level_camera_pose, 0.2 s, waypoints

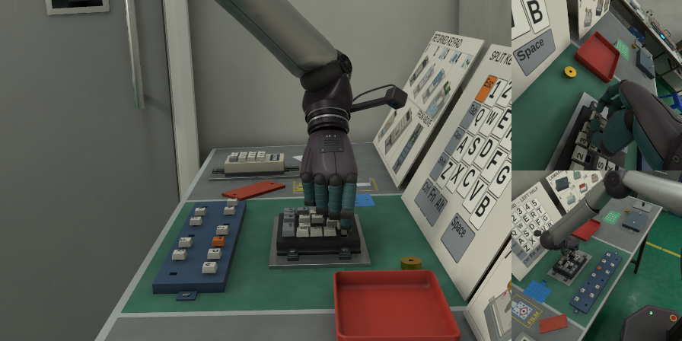R 106 305 868, 0 100 -1, -7 -1 -100, 5, tips 18 33 106, 19 60 108, 7 45 63, -10 42 56, -22 42 51. Base. Camera 341, -1 24 97, 100 5 0
R526576467500600499493499400005t500500500i500500500m500500500r500500500l500500500 B500500500

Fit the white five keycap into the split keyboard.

R526577467500600499493499400000t500503498i501495498l501499500
